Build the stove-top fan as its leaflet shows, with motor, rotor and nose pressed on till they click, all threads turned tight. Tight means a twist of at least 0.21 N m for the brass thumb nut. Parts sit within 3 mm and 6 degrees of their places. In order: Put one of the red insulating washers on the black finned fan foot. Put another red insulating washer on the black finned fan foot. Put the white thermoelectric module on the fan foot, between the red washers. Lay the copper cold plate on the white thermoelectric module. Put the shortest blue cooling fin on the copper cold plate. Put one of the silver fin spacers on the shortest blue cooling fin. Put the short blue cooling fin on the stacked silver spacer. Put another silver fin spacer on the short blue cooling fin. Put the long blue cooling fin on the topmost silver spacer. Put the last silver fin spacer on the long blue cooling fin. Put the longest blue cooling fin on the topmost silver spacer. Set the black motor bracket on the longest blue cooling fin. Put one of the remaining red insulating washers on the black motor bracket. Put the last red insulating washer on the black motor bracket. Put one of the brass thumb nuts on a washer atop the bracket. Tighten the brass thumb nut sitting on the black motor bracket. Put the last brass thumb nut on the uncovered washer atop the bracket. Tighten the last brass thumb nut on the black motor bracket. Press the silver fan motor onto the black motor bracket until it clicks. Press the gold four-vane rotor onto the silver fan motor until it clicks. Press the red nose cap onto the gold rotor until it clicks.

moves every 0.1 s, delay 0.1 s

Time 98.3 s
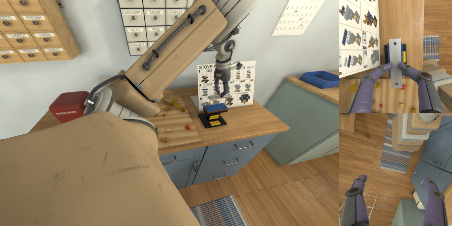C542 R581569217500600500457500590126t500426646i500574647e587498163 L566583376524597506522501403011t500513646i500485646e523503323 E565542

hold
hold
hold
hold
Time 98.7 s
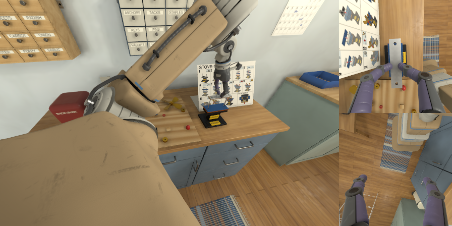C542 R582569217500600500457500590126t500426646i500574647e587498163 L566584376525597506522500403011t500513646i500485646e523503323 E565542

hold
L499502498
L498504499
L498505500
L498506500
L498505499
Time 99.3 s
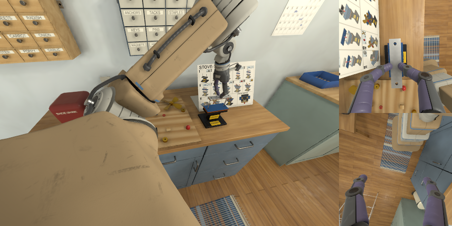C542 R582569217500600500457500590126t500426646i500574647e587498163 L566585376525597506522500403011t500513646i500485646e524504323 E565542

L498505499
L499504499
L499503499e502505504
L498502499e503506503
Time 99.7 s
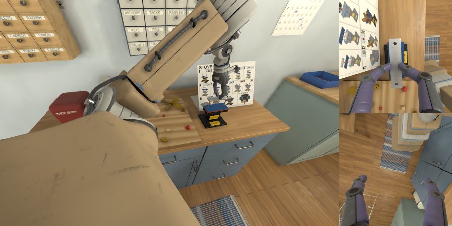C542 R582569217500600500457500590126t500426646i500574647e587498163 L565587377525597506522500403011t500513646i500485646e524505323 E565542

L498502498500499500500
L498501497500500500500
L499501497500501500500
L500501498
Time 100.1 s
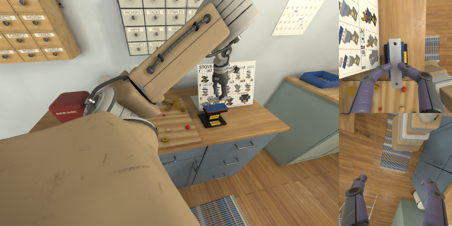C542 R581569217500600500457500590126t500426646i500574647e587498163 L565588376525597506523500403011t500513646i500485646e525506323 E565542

L500501499
hold
L499502500500499500500
hold
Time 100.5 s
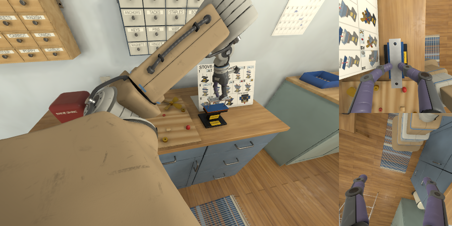C542 R581569217500600500457500590126t500426646i500574647e587498163 L566588376525597506522500402011t500513646i500485646e526507323 E565542

L498501499500501500500
L497502498
L498503498
L499503498
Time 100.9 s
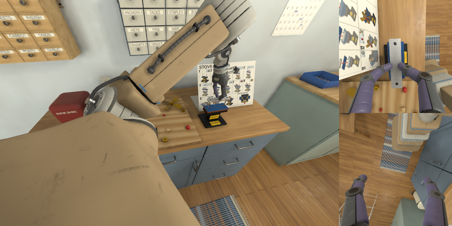C542 R581569217500600500457500590126t500426646i500574647e587498163 L565589377525597505522500402011t500513646i500485646e526507324 E565542

hold
hold
hold
L499505499500499499500
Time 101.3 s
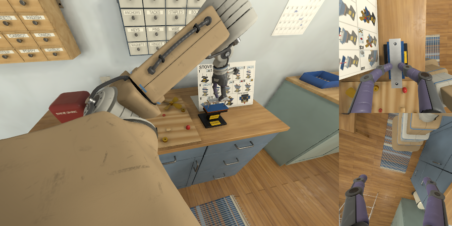C542 R581569217500600500457500590126t500426646i500574647e587498163 L565589377525597505522500402011t500513646i500485646e526507324 E565542

L499512499
L499517499
L500519499
L499517498
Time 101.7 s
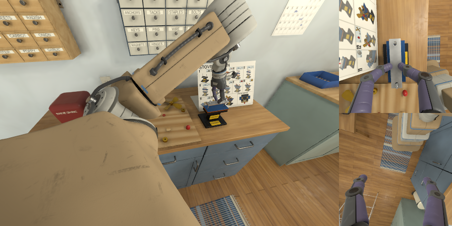C542 R582569217500600500457500590126t500426646i500574647e587498163 L565595377526597506522500403011t500513646i500485646e527510324 E565542

L499514498
L499510499
L499507499
hold
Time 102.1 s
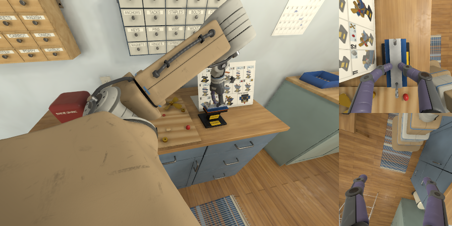C542 R581569217500600500457500590126t500426646i500574647e587498163 L565600377526596506522500403011t500513646i500485646e529513324 E565542

hold
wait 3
Lt500489495i500517492
L499499499t500504499i500501498
L499498498t500521501i500482501
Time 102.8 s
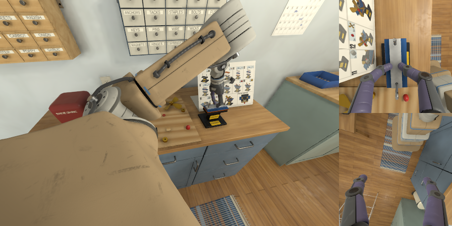C542 R581569217500600500457500590126t500426646i500574647e587498163 L565601377526596506522500403011t500513646i500486646e529514324 E565542

L499496498t500526501i500475501
L498491499i500476501
L496483500499498500500i500487500
L488471502496494500500
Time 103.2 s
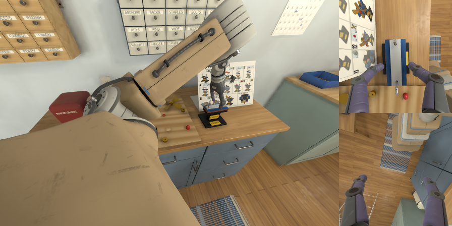C542 R581569217500600500457500590126t500426646i500574647e587498163 L565598377526597506523500403059t500539646i500463647e529512324 E565542

L477464506494489501500e477475511
L460473512493482503500
L445490516493476503500
L439505518494475503500
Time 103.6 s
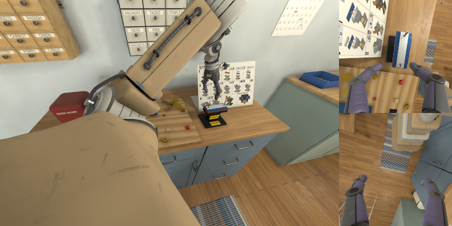C542 R581569217500600500457500590126t500426646i500574647e587498163 L552586381523597503543492410063t500540646i500461647e521504327 E565542

L438513518495476504500
L438516517496478504500
L438516515497479504500e483501518
L437515515498480504500e480501518
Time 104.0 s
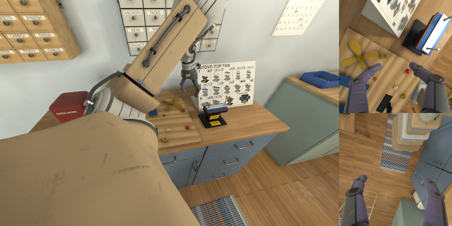C542 R582569217500600500457500590126t500426646i500574647e587498163 L525591389518598503572489431063t500540646i500461647e514502334 E565542

L437514514498481503500
L438514513499482503500
L438514513499483503500
L437514512499484503500
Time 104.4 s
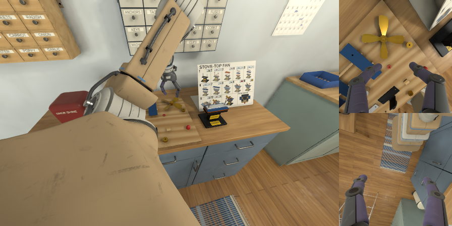C542 R582569217500600500457500590126t500426646i500574647e587498163 L498597396513599504589491455063t500540646i500461647e505503343 E565542

L438513512500485503500
L436513511500485502500
L436513510500486502500
L436513510500487502500e459510515
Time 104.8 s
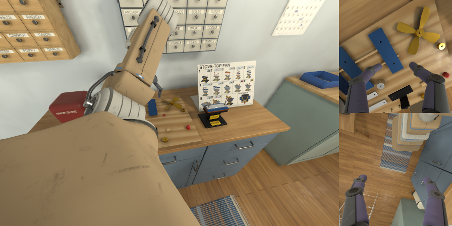C542 R582569217500600500457500591126t500426646i500574647e587498163 L470602401509599505597493477063t500540646i500461647e491508353 E565542

L437513510501488502500e456511513
L436513509501489502500
L435513509501489503500
L436515509502488503500
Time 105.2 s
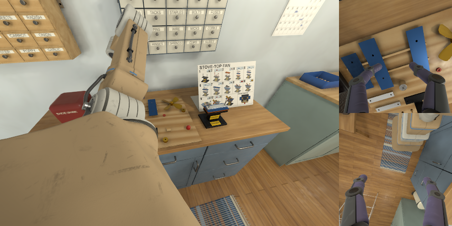C542 R582569217500600500457500590126t500426646i500574647e588498163 L446608405506600506600495492063t500540646i500461647e471514359 E565542

L438517507502488502500
L440520505502488502500
L446522503503489502500
L463519500503492502500
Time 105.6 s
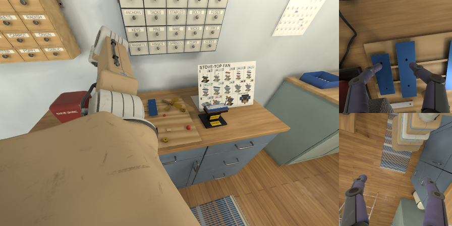C542 R582569217500600500457500590126t500426646i500574647e588498163 L419615409501600507599498510063t500540646i500461647e449527360 E565542

L478514498502494502500
L489507498
hold
L499500499
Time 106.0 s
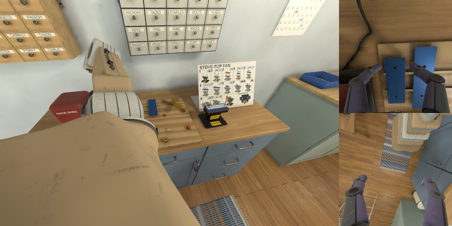C542 R583569217500600500457500591126t500426646i500574647e588498163 L408622409499600509598499520063t500540646i500461647e441535358 E565542

L499500499501500500500
L500500499
hold
hold
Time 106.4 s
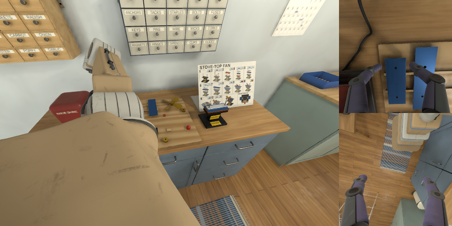C542 R582569217500600500457500590126t500426646i500574647e588498163 L408622409499599510598499520063t500540646i500461647e441535358 E565542

hold
hold
hold
L501500498
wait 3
